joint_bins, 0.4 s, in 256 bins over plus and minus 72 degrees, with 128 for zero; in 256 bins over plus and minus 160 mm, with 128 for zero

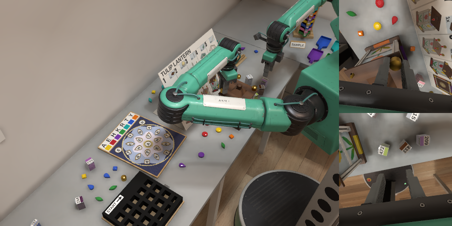R joints 109 23 -101 124 -77 78 80, 399 -25 181, -1 -1 -100, 31 -95 0, 40. L joints 101 56 -93 130 -82 91 150, 428 221 184, -1 1 -100, 97 -24 -1, 22. Torso joints 586. Base. Camera -318 1025 1176, 56 -39 -73, -58 -82 -1

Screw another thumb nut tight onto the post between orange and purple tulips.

128 128 128 128 128 128 128 92 127 128 127 128 127 127 128 0 128 128 128 128
